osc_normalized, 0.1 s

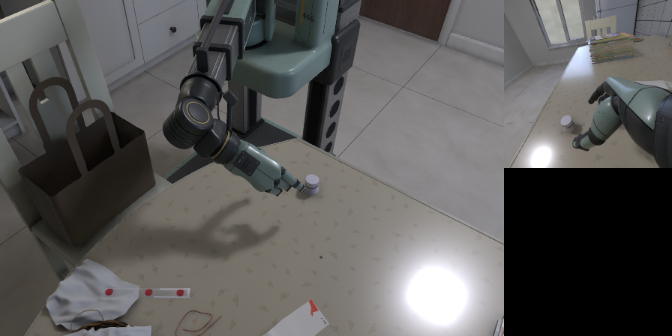R 421 413 87, -65 15 -74, 22 98 0, 50, tips 15 3 124, 15 91 125, 6 43 75, -10 40 66. Camera 964 743 759, -55 -42 -72, -61 79 1

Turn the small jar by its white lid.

[-0.008, 0.002, -0.009, 0.005, 0.004, -0.027, -0.02, 0.000, 0.009, 0.000, 0.000, -0.009, 0.000, 0.000, 0.000, 0.000, 0.000, 0.000, 0.000]
